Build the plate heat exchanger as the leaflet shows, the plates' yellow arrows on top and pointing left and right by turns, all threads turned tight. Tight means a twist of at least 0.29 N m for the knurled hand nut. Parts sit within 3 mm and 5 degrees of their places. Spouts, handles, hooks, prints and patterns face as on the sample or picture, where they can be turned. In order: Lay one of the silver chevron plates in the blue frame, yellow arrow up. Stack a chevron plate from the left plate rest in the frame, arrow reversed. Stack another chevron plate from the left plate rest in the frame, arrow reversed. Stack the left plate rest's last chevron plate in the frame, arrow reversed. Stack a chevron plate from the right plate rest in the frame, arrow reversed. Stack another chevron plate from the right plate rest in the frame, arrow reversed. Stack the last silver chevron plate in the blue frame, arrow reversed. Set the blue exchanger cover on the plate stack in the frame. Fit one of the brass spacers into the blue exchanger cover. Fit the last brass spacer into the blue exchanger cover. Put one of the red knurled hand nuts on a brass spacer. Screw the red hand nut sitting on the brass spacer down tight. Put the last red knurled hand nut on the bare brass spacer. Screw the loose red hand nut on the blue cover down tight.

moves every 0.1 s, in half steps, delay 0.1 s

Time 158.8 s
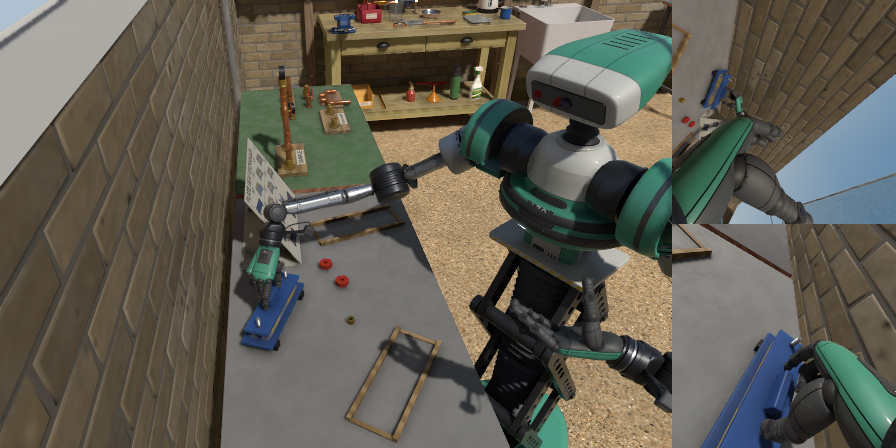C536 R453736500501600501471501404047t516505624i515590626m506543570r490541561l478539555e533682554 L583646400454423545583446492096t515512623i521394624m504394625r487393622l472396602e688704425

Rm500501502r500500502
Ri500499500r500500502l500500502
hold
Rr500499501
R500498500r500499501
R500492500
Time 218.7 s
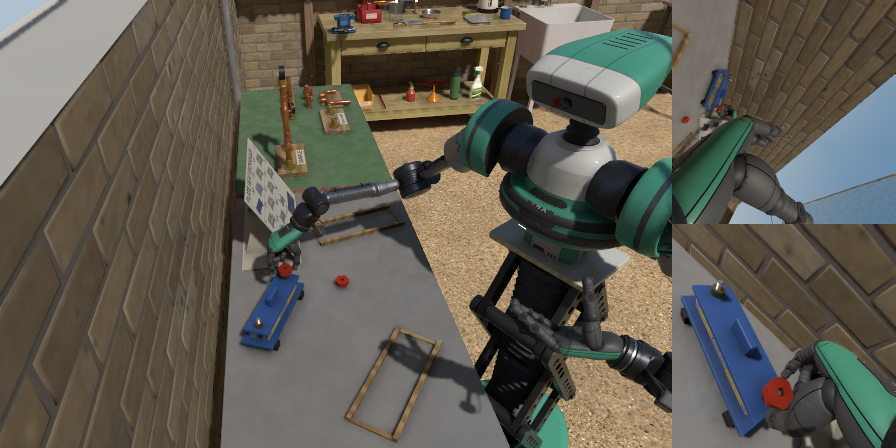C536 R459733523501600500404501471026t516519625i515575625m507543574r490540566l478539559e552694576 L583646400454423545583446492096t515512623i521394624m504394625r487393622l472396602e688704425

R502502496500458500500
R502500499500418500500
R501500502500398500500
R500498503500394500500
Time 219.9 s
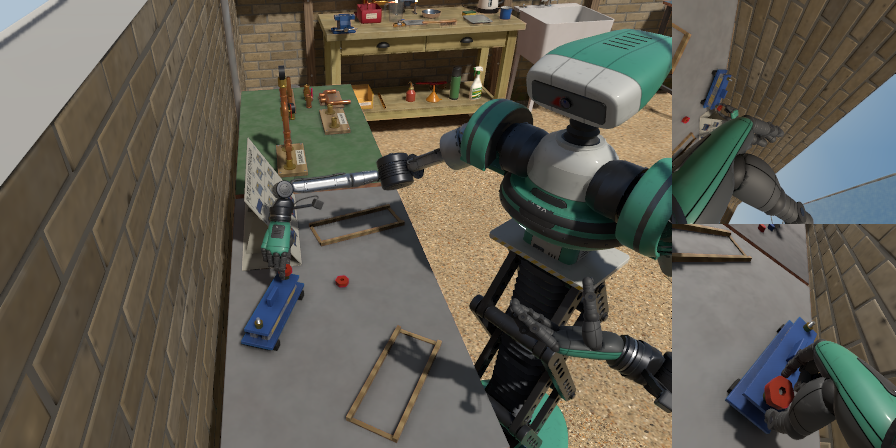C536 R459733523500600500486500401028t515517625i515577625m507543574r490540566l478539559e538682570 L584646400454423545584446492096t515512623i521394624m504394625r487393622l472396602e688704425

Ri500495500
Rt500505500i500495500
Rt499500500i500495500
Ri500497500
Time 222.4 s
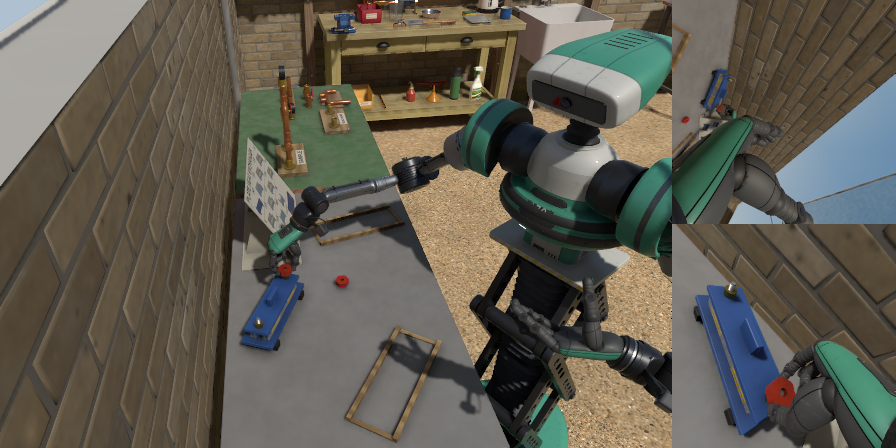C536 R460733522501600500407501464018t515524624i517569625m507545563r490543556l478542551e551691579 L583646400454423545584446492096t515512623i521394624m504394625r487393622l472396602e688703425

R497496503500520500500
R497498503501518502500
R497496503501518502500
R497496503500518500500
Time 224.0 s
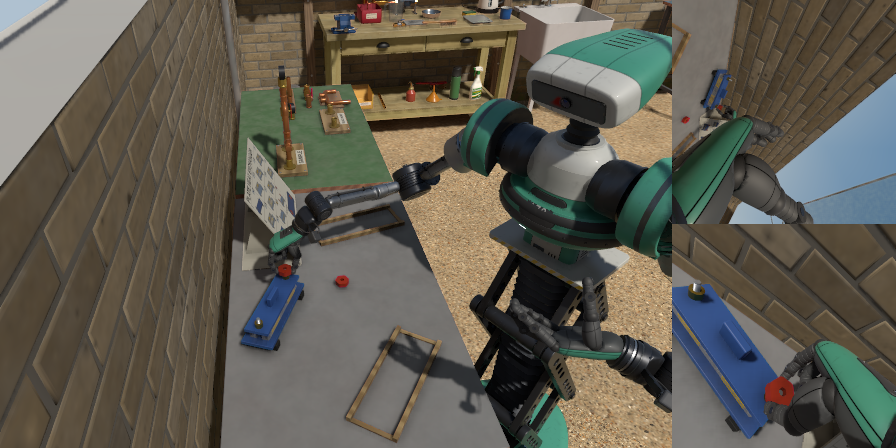C536 R459733523501600500400501491018t520524624i516569625m507545563r490543556l478542551e552694575 L583646400454423545583446492096t515512623i521394624m504394625r487393622l472396602e688703425

R500498500500526500500
R500498500500524500500
R498498501500524500500
R498498501501524502500
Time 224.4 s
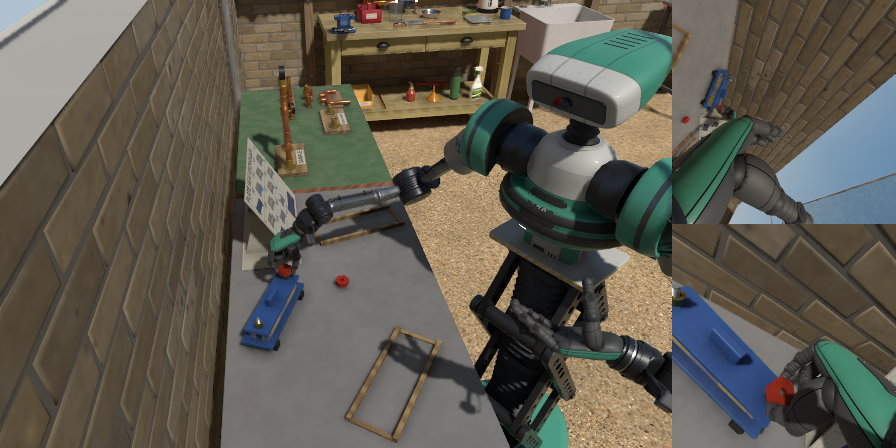C536 R459733523501600500400501508018t517524624i516569625m507545563r490543556l478542551e552696571 L583646400454423545583446492096t515512623i521394624m504394625r487393622l472396602e688703425

R500498503501520502500
R500498503500514500500
R500500500500496500500
hold
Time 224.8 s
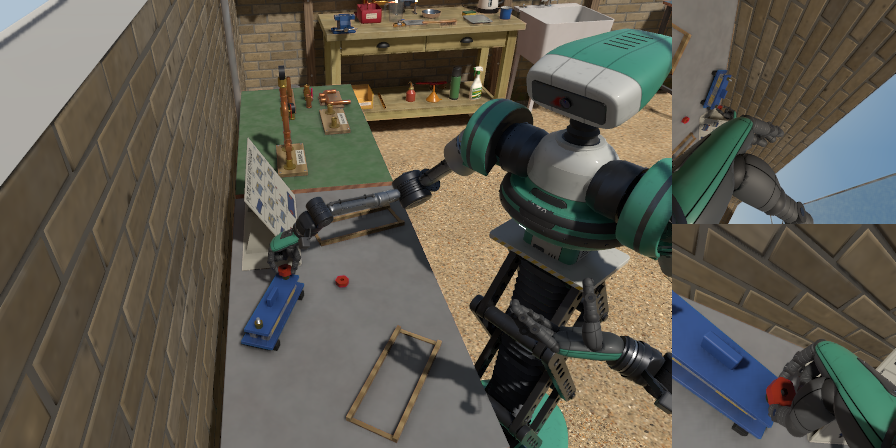C536 R459733522501600500402501518018t514525624i517569625m507545563r490543556l478542551e551697568 L583646399454423545583446492096t515512623i521394624m504394625r487393622l472396602e688703425

hold
hold
hold
Rt507530489i503471489
Rt501507499i500493499
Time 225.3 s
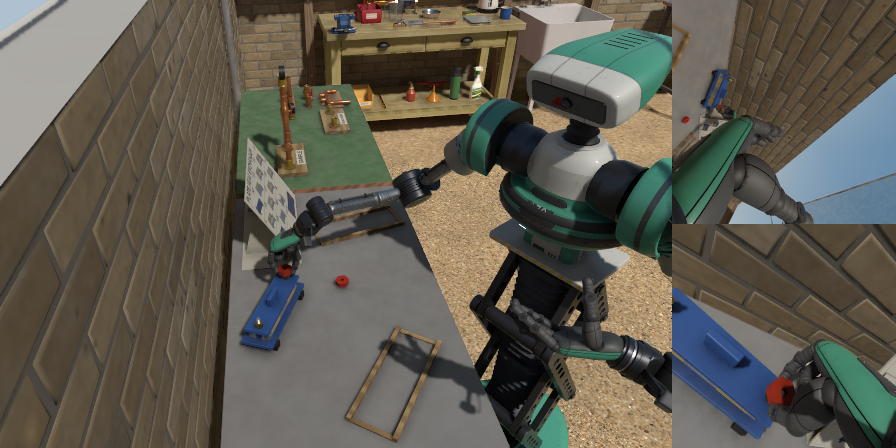C536 R459733522501600500401501514018t515525624i517569625m507545563r490543556l478542551e551697569 L583646400454423545583446492096t515512623i521394624m504394625r487393622l472396602e688703425

Rt500499500i500501500
Rt500499500i500502500
Rt501499500i500502500
Rt501499500i500502500
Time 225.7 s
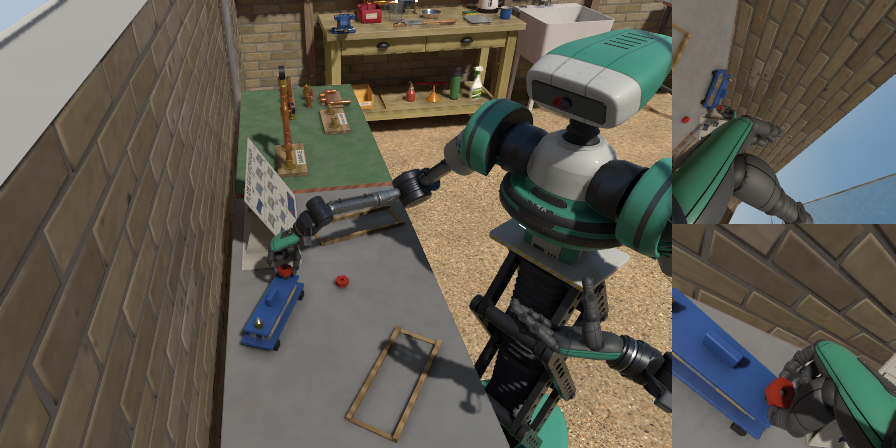C536 R459733522501600500401501515023t514521624i517572626m507545563r490543556l478542551e551697569 L583646400454423545583446492096t515512623i521394624m504394625r487393622l472396602e688703425

Rt501493499i500506500m500499503r500499502l500499501
Rt500493500i499508500m500499506r501496504l501497503
Rt500496500i499505500r500499505l500499504
Ri499500500m500500506r500499503l501499503
Rt500501500m500500506r500501505l501499505
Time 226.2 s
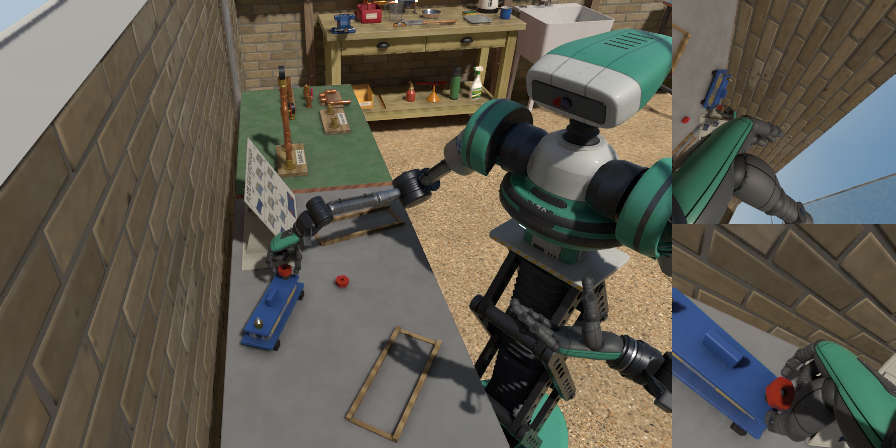C536 R459733522501600500401501515032t515515624i516580626m507544568r490541559l478540553e551697569 L583646400454423545583446492096t515512623i521394624m504394625r487393622l472396602e688703425

Ri499498500
Rl500500504
Rr500500502
hold
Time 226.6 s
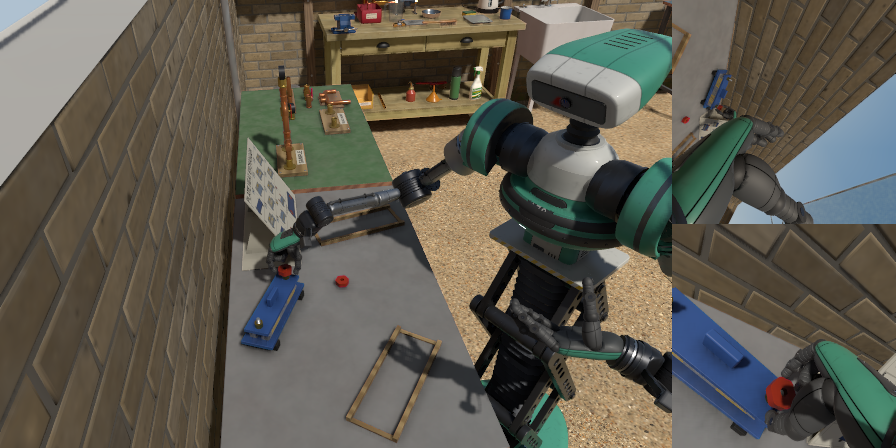C536 R459733522501600500401501515030t515516624i515577626m507544573r490541564l479539559e551697569 L583646400454423545583446492096t515512623i521394624m504394625r487393622l472396602e688703425

Rm500500501r500499501
Rr500499501
hold
R502498499
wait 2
R497500503t500501500i500498500
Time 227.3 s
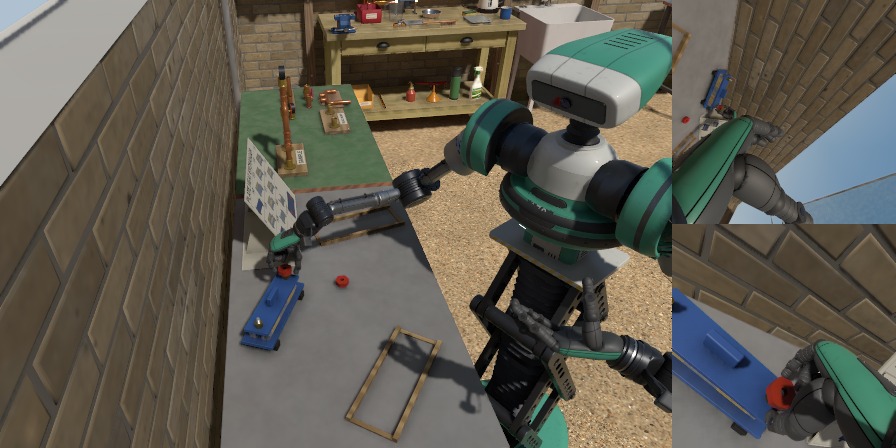C536 R460733522501600500401501515030t515516624i515577626m507544574r490540566l478539560e551697569 L583646400454423545583446492096t515512623i521394624m504394625r487393622l472396602e688703425

R495502504t500505500i500494500
R495500504
Rt500504500i500494500
Rt499500500i500494500
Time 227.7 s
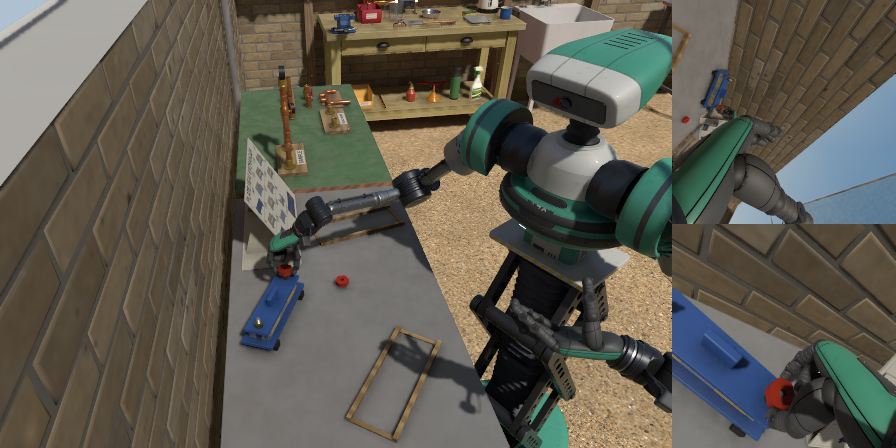C536 R459733523501600500401501515024t515519624i515572626m507544574r490540566l478539560e551696569 L583646400454423545583446492096t515512623i521394624m504394625r487393622l472396602e688703425

Rt500499500i500494500
Rt500501500i500498500
R500500500500502500500t501519496i502483495m500500498r500500499l501500499
R501500502500510500500t503535489i506467486m500500497r500500497l501500497
R501500502500518500500t505545481i508458477m500500497
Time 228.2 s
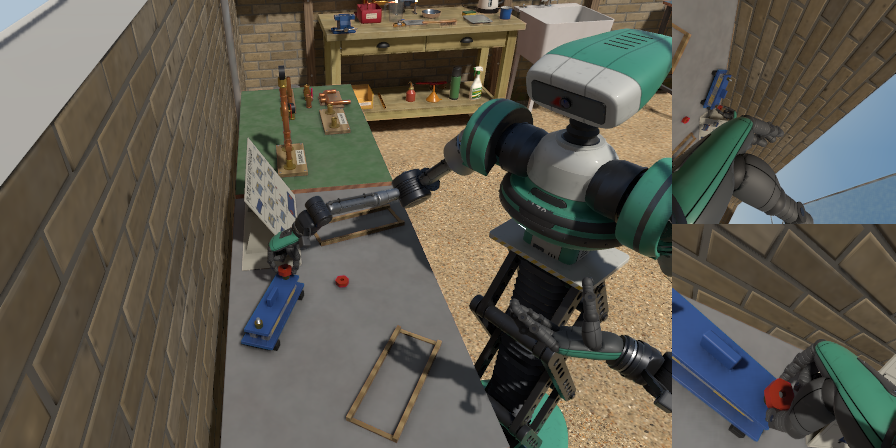C536 R459733523501600500401501515021t515520624i515568626m507544574r490540566l479539559e551696569 L583646400454423545583445492096t515512623i521394624m504394625r487393622l472396602e688703425

R500498500500524500500m500500497r500500497l501500497
R501498502500526500500t506545480i509458477m500500497r500500497l501500498
R501498502500526500500m500500497r500500497l500500498
R500498503500524500500m500500497r500500497l500500498
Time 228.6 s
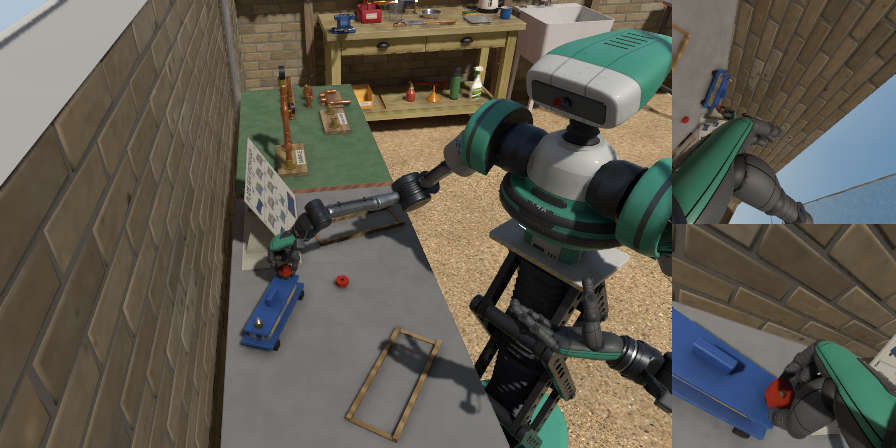C536 R459733523501600500405501530019t512522624i516567625m507544570r490540562l479539556e551698565 L583646400454423545583446492096t515512623i521394624m504394625r487393622l472396602e688703425

R500498503500524500500
R501498504502524499500t512544481m500500497r500501497l500501498
R501498504502526499500
R501498504500526500500t515544481m500500497l500501498
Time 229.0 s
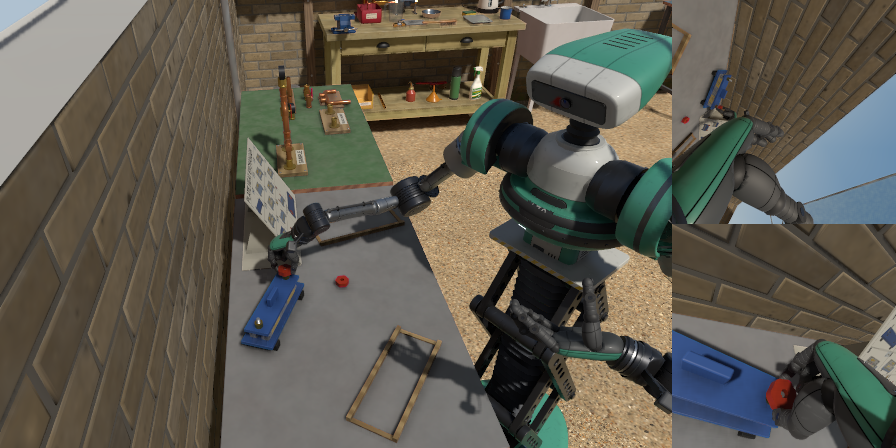C536 R459733522501600499410501544018t508523623i516567625m507544567r491540559l479539554e549698561 L583646399454423545583445492096t515512623i521394624m504394625r487393622l472396602e688703425

R502498506500520500500t517544481i507458478m500500497r499501499
R502498506502514499500
R502498506502512499500t520544480m500501499r499501499l500501499
R501498502500498500500
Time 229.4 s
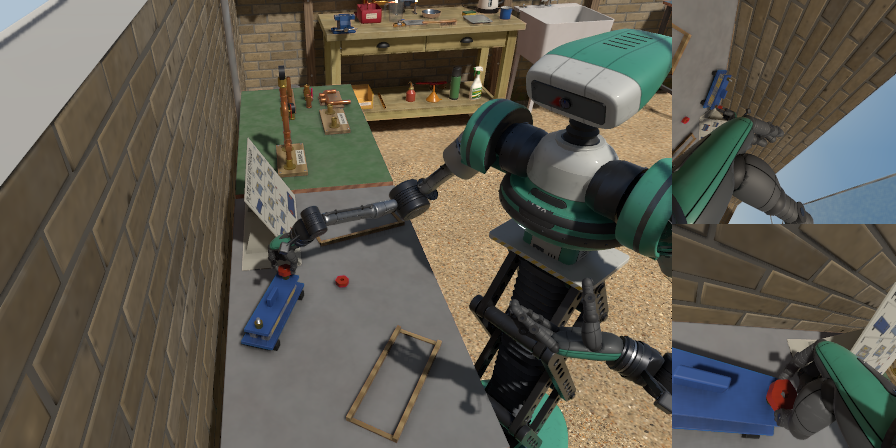C536 R459733522501600500417501556017t505523623i517566625m507544563r490541557l479541552e548698557 L583646399454423545583445492096t515512623i521394624m504394625r487393622l472396602e688703425

Rt522544480r500501499
R503498503
hold
Rt522545479i507459478
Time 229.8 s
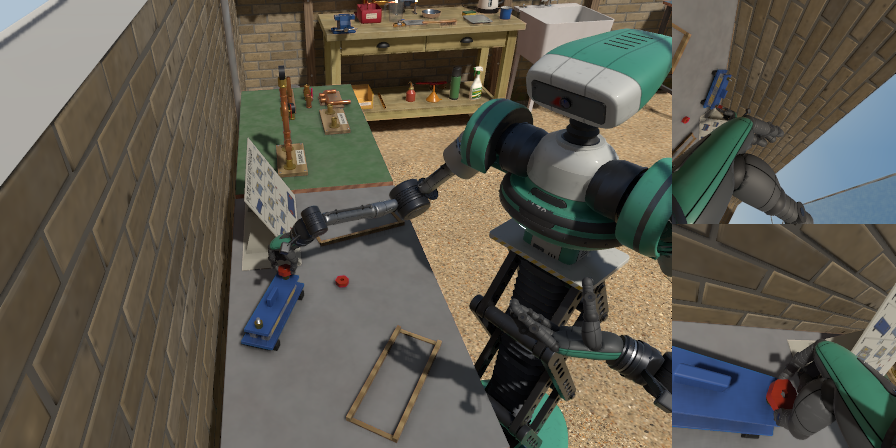C536 R459733522500600500416501554018t506523623i517567625m507545563r490542556l478542551e549699558 L583646400454423545583445492096t515512623i521394624m504394625r487393622l472396602e688703425

Rt516531490i503470488
Rt504508499i500493498
Rt500499500i500501500
Ri500502500
Rt501499500i500502500
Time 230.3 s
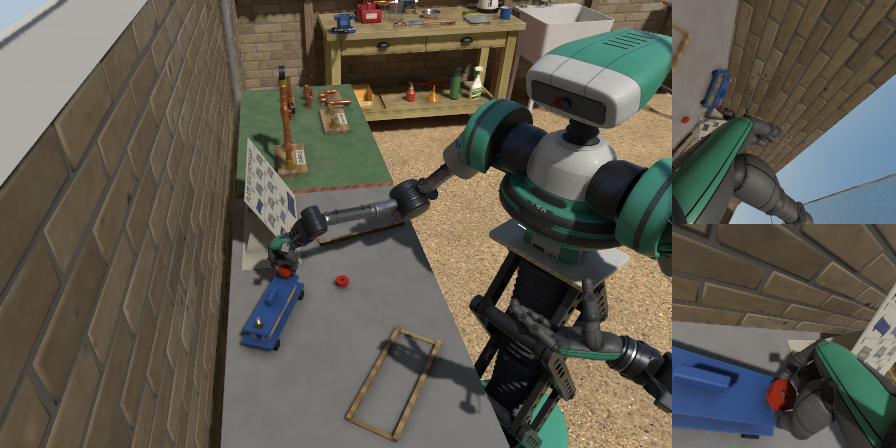C536 R459733523501600500416501555021t505521623i517568625m507545563r490542556l478542551e549698558 L583646400454423545583445492096t515512623i521394624m504394625r487393622l472396602e688703425

Rt501498500i500502500
Rt504493500i500506500m500499503r500499502l500499501
Rt506493500i499510500m500499506r500497503l501497503
Rt506497501i498507500r500499506l501498505
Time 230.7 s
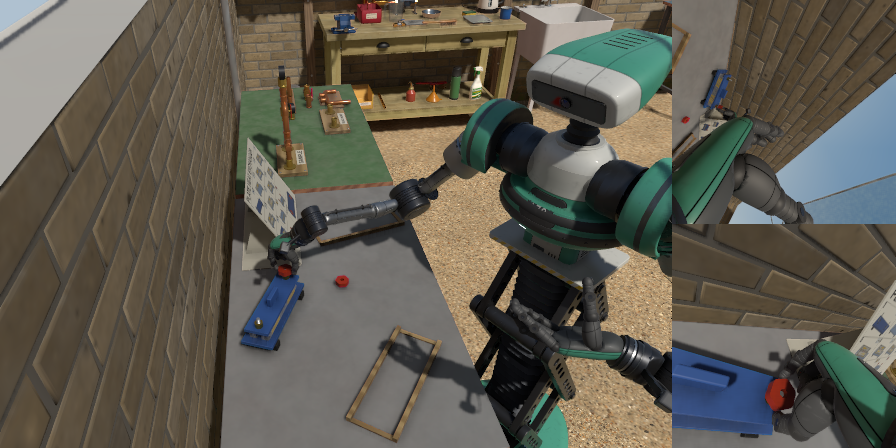C536 R459733523501600500417501555025t507518623i517572625m507545563r490542556l478541551e549698557 L583646400454423545583446492096t515512623i521394624m504394625r487393622l472396602e688703425

Rt505500501i498502500m499500506r500499504
Rt504502501m499500505r500500503l500500502
Rm500499505r500500502l500500502
Ri500499500r500500502
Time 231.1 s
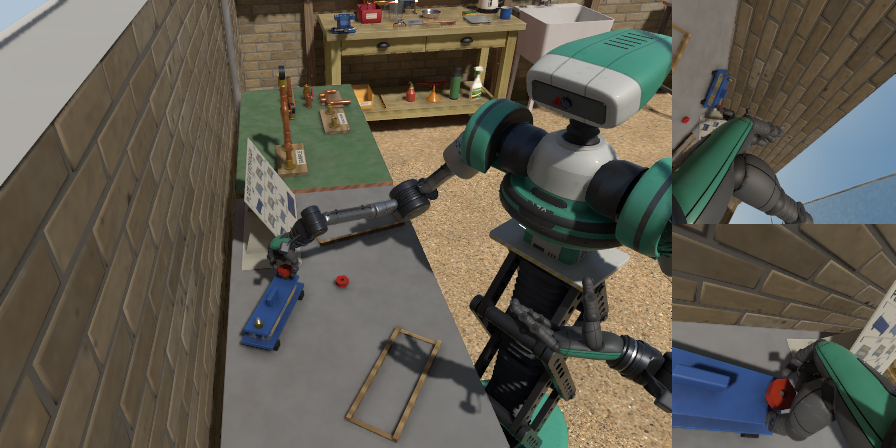C536 R459733523501600500417501556031t514516624i515578625m506544572r490540562l478539556e549698557 L583646400454423545583446492096t515512623i521394624m504394625r487393622l472396602e688703425

Rr500500502
Rr500500502l501500502
R500496500r500500502
R500490500r500500502l500500502
R501480502500498500500l500500501
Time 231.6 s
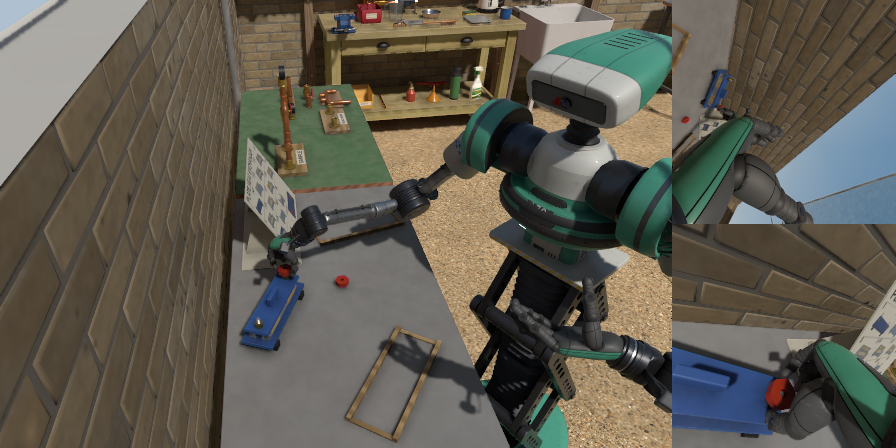C536 R459733523501600500417501556029t515516625i515577625m507543574r490540565l479539559e548698557 L583646400454423545583446492096t515512623i521394624m504394625r487393622l472396602e688703425

R507468502500494500500
R517462505500486500500
R532464508500474500500
R547474513500460500500
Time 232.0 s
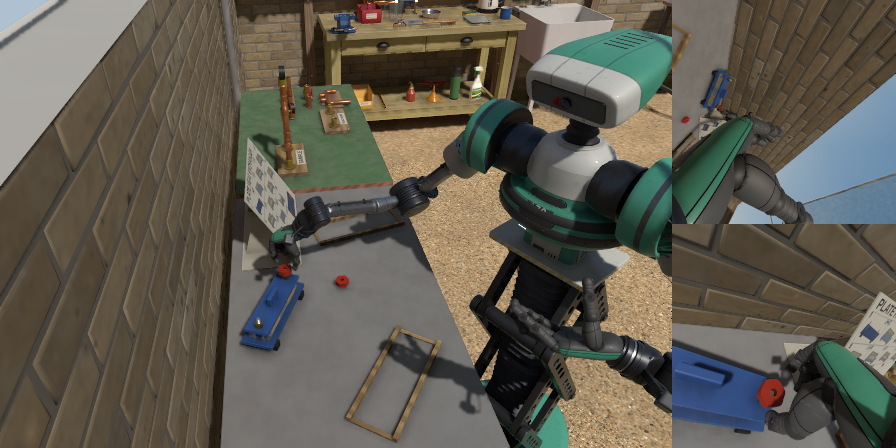C536 R461726523501600500413501549029t515516625i515577625m507543574r490540566l479539560e549698560 L583646400454423545583446492096t515512623i521394624m504394625r487393622l472396602e688703425

R562488516500448500500
R572496519500442500500
R575500519500438500500
R574500518499436498500
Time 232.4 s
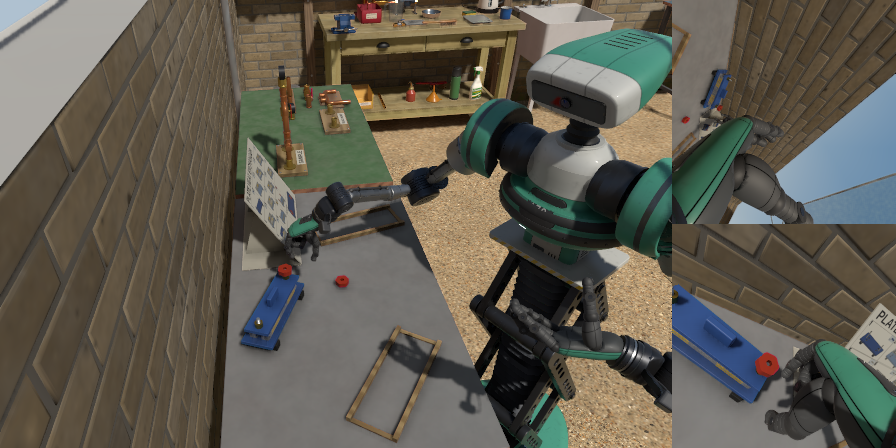C536 R474724527500600500401500514029t515516625i515577625m507543574r490540566l479539560e559699575 L583646400454423545583446492096t515512623i521394624m504394625r487393622l472396602e688703425

R574502518499436498500
R574504518500438500500
R572506519502440499500
R565510517500446497500
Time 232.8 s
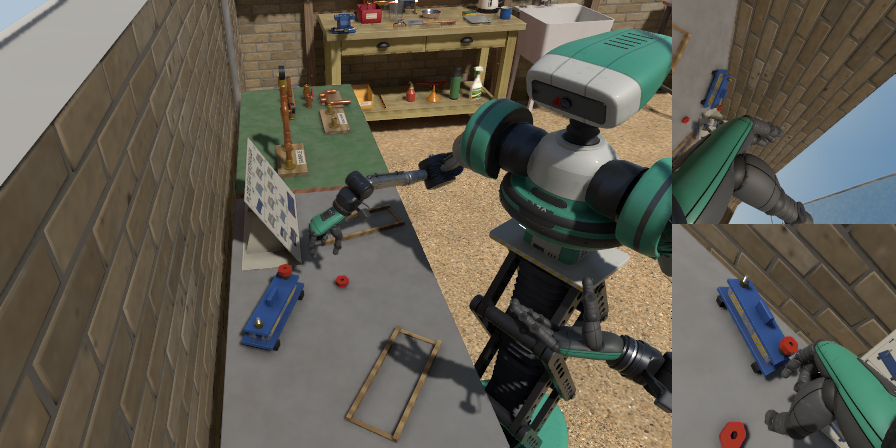C536 R488724530500600500403500474029t515516625i515577625m507543574r490540566l479539560e573695591 L583646400454423545583446492096t515512623i521394624m504394625r487393622l472396602e688703425

R550520514499458498500
R534534511499470498500
R518546506500482500500
R507556502
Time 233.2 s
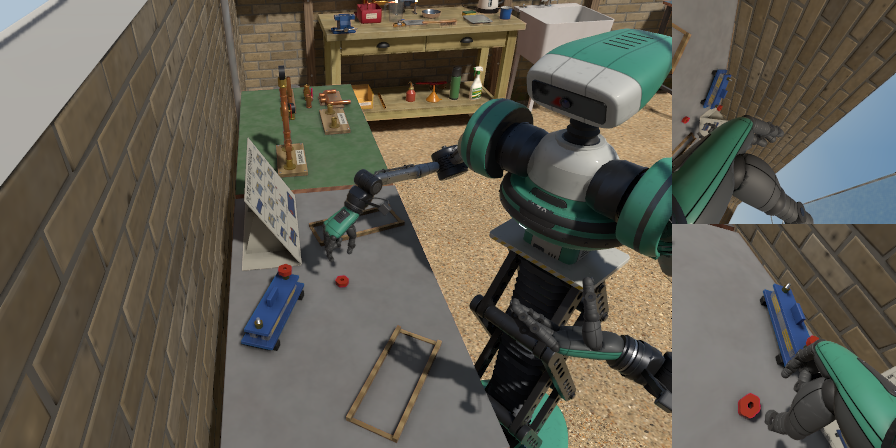C536 R499729533501600500417500444029t515516625i515577625m507543574r490540566l479539560e584691598 L584646400454423545584446492096t515512623i521394624m504394625r487393622l472396602e688703425

R502560499
R500558500
R500550500
R500542500
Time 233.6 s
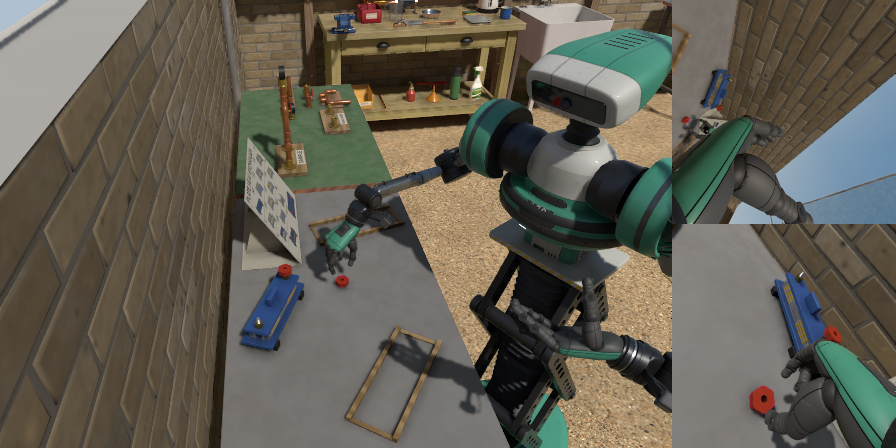C536 R500740533501600500418500443029t515516625i515577625m507543574r490540566l479539560e587693597 L583646400454423545583446492096t515512623i521394624m504394625r487393622l472396602e688703425

R500530500
R500518500
hold
hold
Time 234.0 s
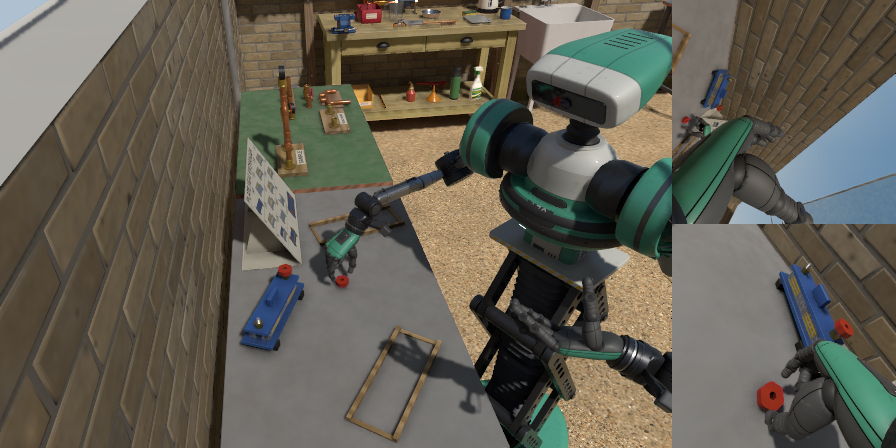C536 R500747533501600500418500443029t515516625i515577625m507543574r490540566l479539560e587694595 L583646400454423545583446492096t515512623i521394624m504394625r487393622l472396602e688703425

R500500500
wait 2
R500504500
R498508501
R500514503502498499500
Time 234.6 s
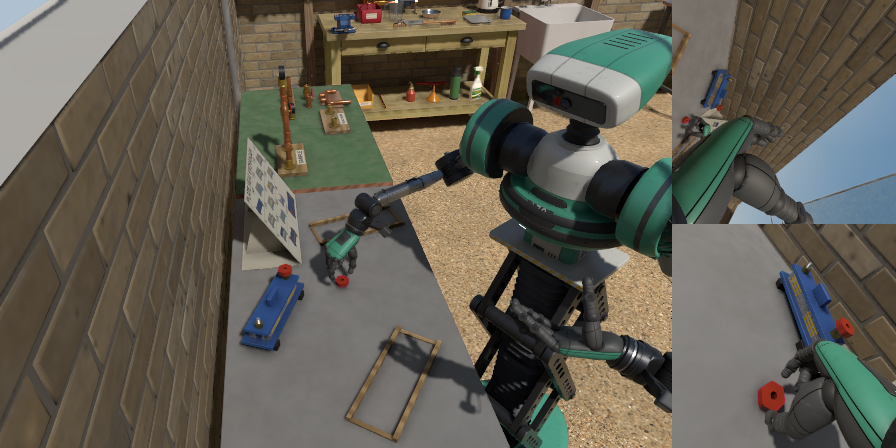C536 R500747533501600500418500443029t515516625i515577625m507543574r490540566l479539560e587695595 L583646400454423545583446492096t515512623i521394624m504394625r487393622l472396602e688703425

R500520503
R500522500
R500520500
R500514500
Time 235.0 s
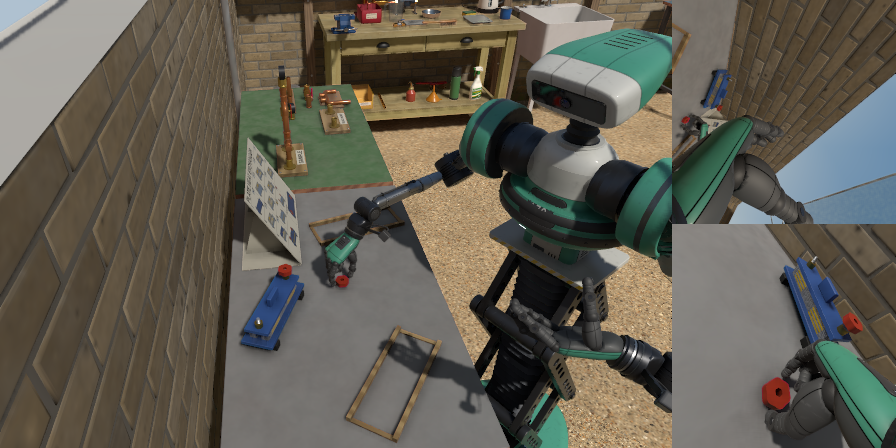C536 R500751533501600500418501442029t515516625i515577625m507543574r490540566l479539560e587695595 L583646400454423545583446492096t515512623i521394624m504394625r487393622l472396602e688703425

R500508500
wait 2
Rt500501500i500499500
Rt500505500i500495500
hold
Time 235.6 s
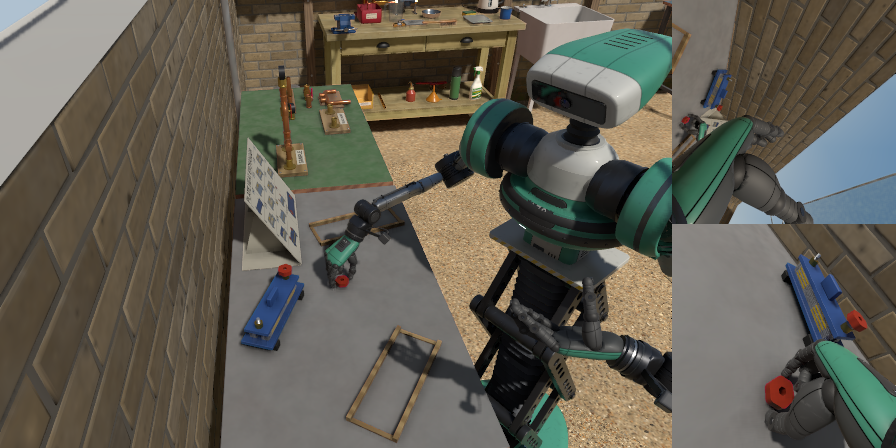C536 R500753533501600500418501442029t515516625i515577625m507543574r490540566l479539560e587695594 L583646400454423545583446492096t515512623i521394624m504394625r487393622l472396602e688703425

Rt500505500i500495500
Rt500505500i500495500
Rt500501500i500499500
Rt500505499i500495499r500500499
Rt501512497i501488497m500500497r500500497l500500498
Rt501518496i502483496l501500497
Rm500500497r500500497
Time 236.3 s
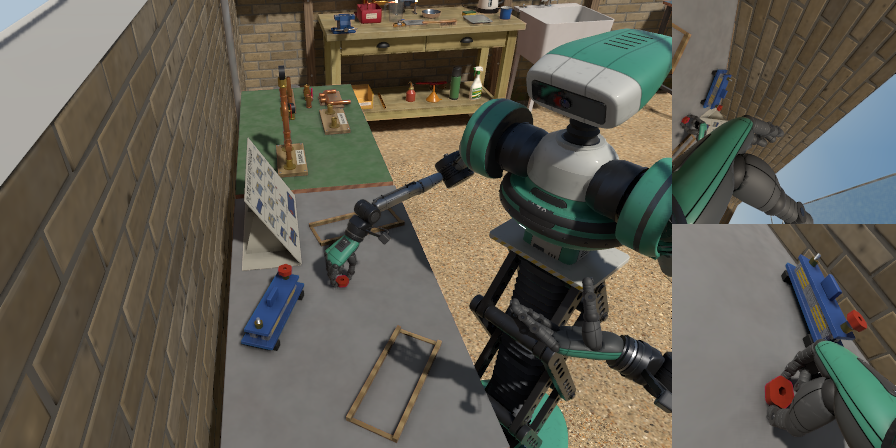C536 R500753533501600500418501442020t515522624i515571625m507543573r490540565l479539559e587695594 L583646400454423545583446492096t515512623i521394624m504394625r487393622l472396602e688703425

Rt501517496i502482496m500500497r500500497l501501497
Rt501514497i502486497m500500497r500500497
Rt501508498i501491498m500500497r500500497l500500498
Rt501507499i501492499m500500497r500500497l500500498
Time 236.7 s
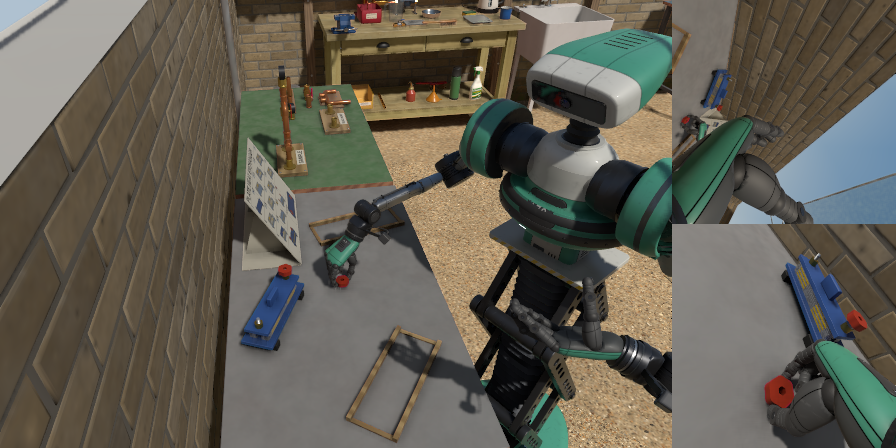C536 R500753533501600500418501442019t515523624i515571625m507543569r490540561l479540555e587695594 L583646400454423545583446492096t515512623i521394624m504394625r487393622l472396602e688703425

R500492500m500500497l500500498
R500484500m500500497r500501498l500501498
R500468500m500501498
R500452500
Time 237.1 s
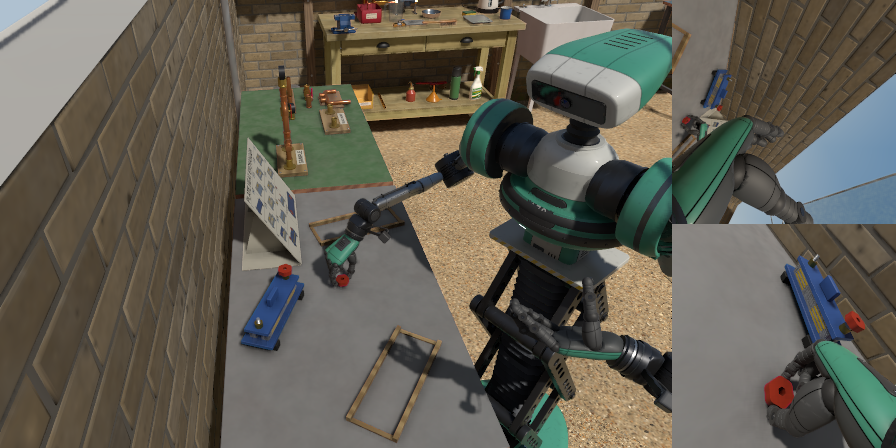C536 R500752533501600500418501442020t515522624i515571626m507543565r490540558l479540553e587695595 L583646400454423545583446492096t515512623i521394624m504394625r487393622l472396602e688703425

R500436500t500509498m500501499r499501499l500501499
R499426498
R499422498r500501499
R497422497t501510498i502490497r500502499
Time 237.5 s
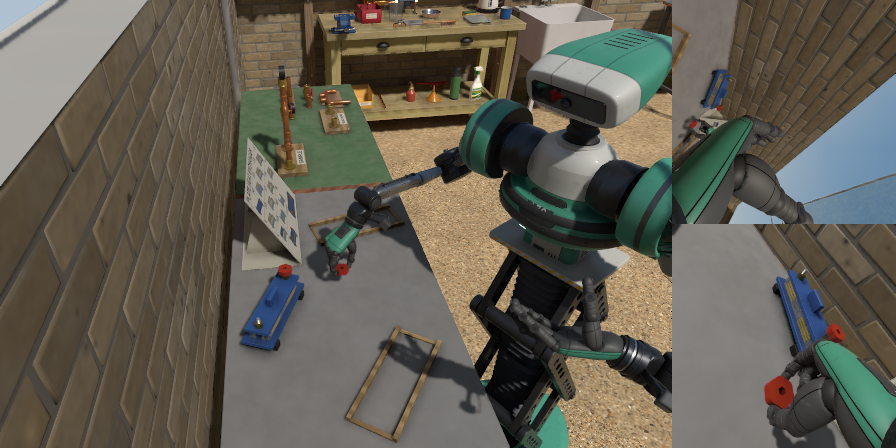C536 R499742533501600500418501442021t515522624i515571626m507544564r490541557l478541552e586693597 L583646400454423545583446492096t515512623i521394624m504394625r487393622l472396602e688703425

R488430489499502498500t501512498i502488497
R475444476499504498500t501514497i502486496m500501499
R459462456500506500500t502516497i502485497
R444478440500510500500t502518496i502483496
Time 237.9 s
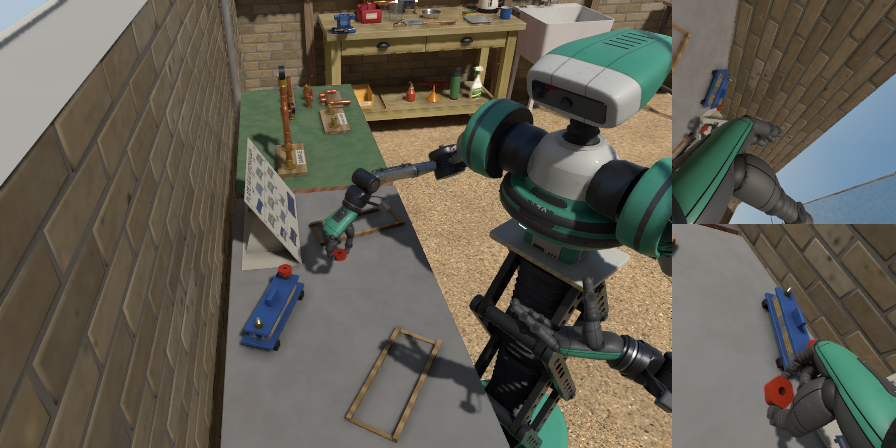C536 R497725531501600500418501443021t515522624i515570625m507545563r490543556l478541551e580691597 L584646400454423545584446492096t515512623i521394624m504394625r487393622l472396602e688703425

R431490427500512500500t502516497i502485497
R424496422498514501500t502517496i502483496
R422498419500514503500
R423500418500514503500t501517496i502483495
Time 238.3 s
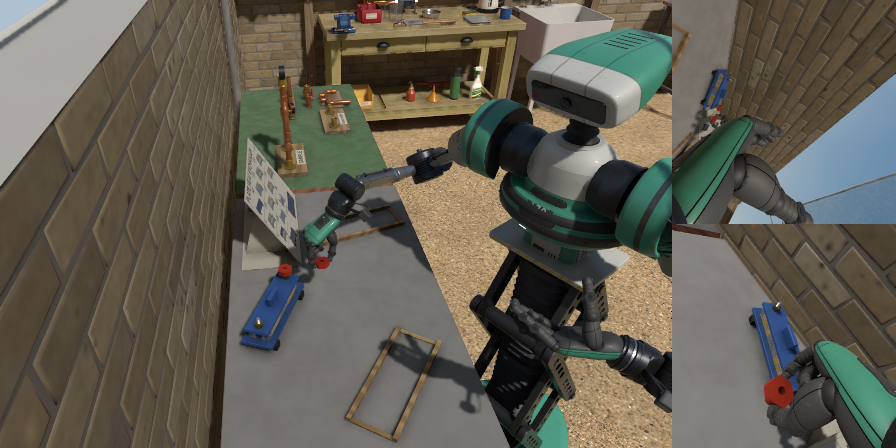C536 R484723517502600500413501450020t515523624i515570626m507545563r490543556l478541551e561690589 L583646400454423545583445492096t515512623i521394624m504394625r487393622l472396602e688703425

R423500418500514503500
R422500416498514501500
R422500416498514501500
R424500415500514503500
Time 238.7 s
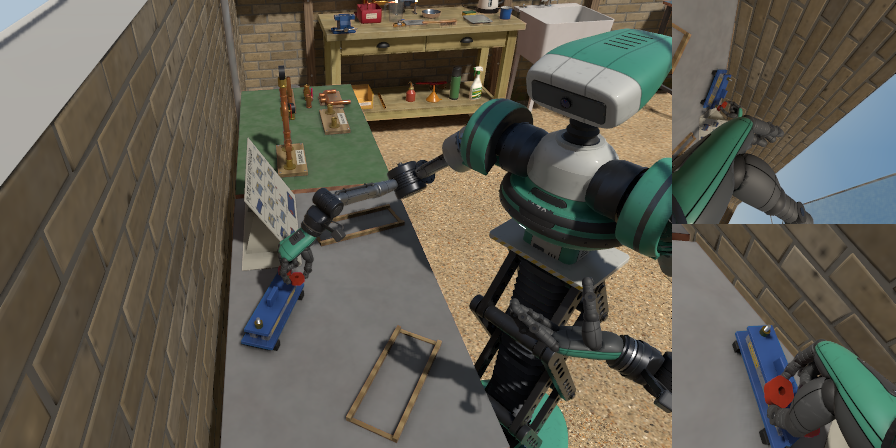C536 R470723502501600500409501458020t515523624i515570625m507545563r490543556l478541551e546692570 L583646400454423545583446492096t515512623i521394624m504394625r487393622l472396602e688703425

R428502417500514503500
R431506422500512503500
R446512436500510503500
R461516452500506503500
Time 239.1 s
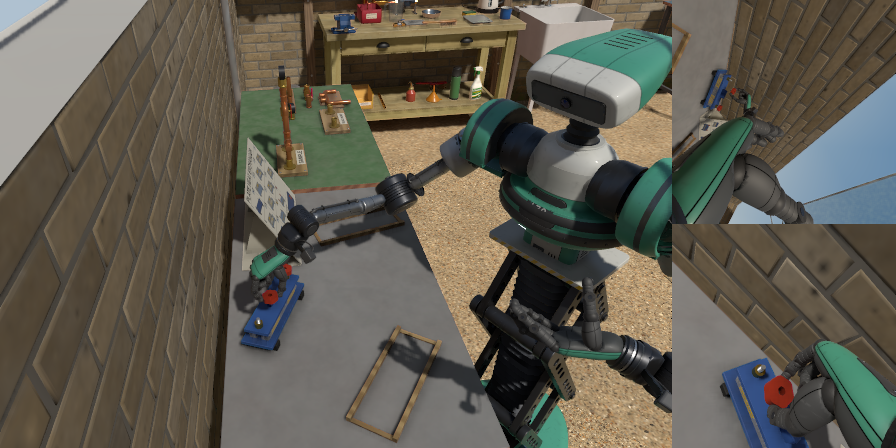C536 R452723484501600500405501468020t515523624i515570625m507545563r490543556l478541551e537688547 L583646400454423545583445492096t515512623i521394624m504394625r487393622l472396602e688703425

R479518471
R490518485498502501500
R497514497i502484496
Rt501511498i501489498r500500499l500501499
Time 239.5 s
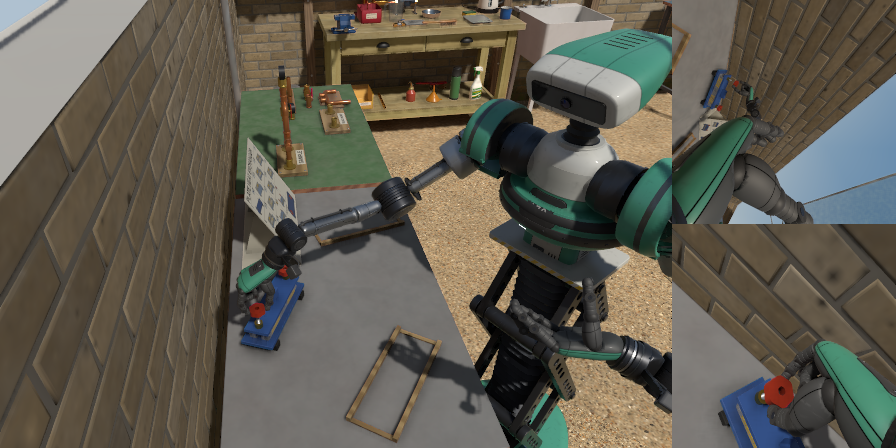C536 R446727477501600500404501471020t515523624i515570625m507545563r490543556l478541551e535685538 L583646400454423545583445492096t515512623i521394624m504394625r487393622l472396602e688703425

R502502499t501508499i501493499
hold
Rr500500501l501499501
Rm500499501
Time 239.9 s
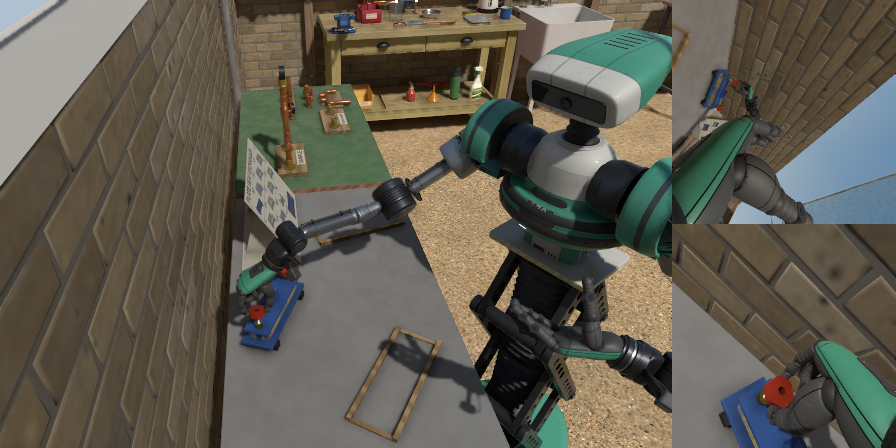C536 R446727477500600500404500472021t515522624i515571625m507545563r490543556l478542551e535685537 L583646400454423545583446492096t515512623i521394624m504394625r487393622l472396602e688703425

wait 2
R500502500
hold
R500504500
R500504500
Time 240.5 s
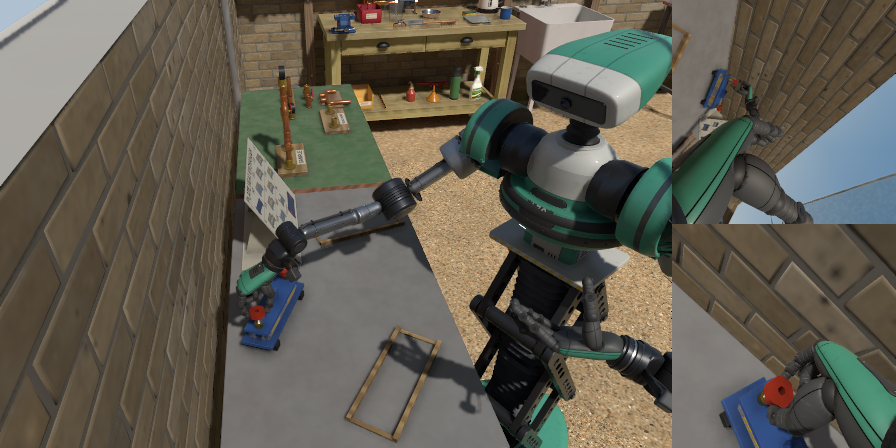C536 R446728477500600500404500472021t515522625i515571626m507544564r490543557l478541552e535685537 L583646400454423545583446492096t515512623i521394624m504394625r487393622l472396602e688703425

R500506500
R500506500
R500508500
R500506500
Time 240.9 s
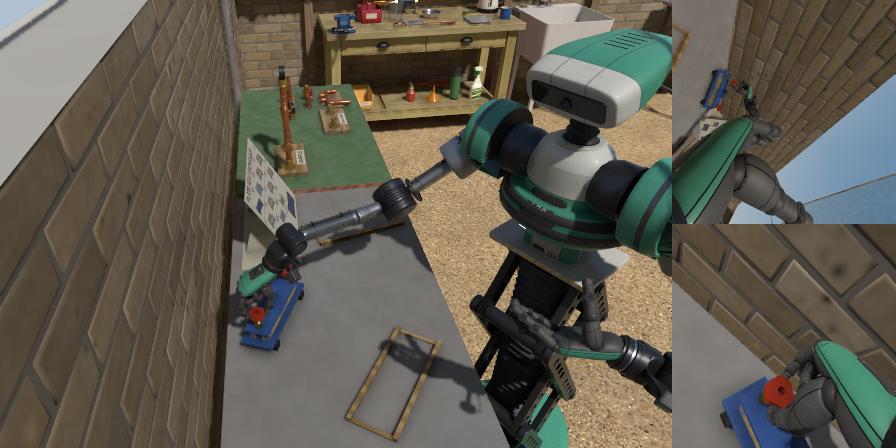C536 R446729477500600500404500472021t515522625i515571626m507544564r490543557l478541552e535686537 L583646400454423545583446492096t515512623i521394624m504394625r487393622l472396602e688703425

R500504500
hold
R501500502
hold
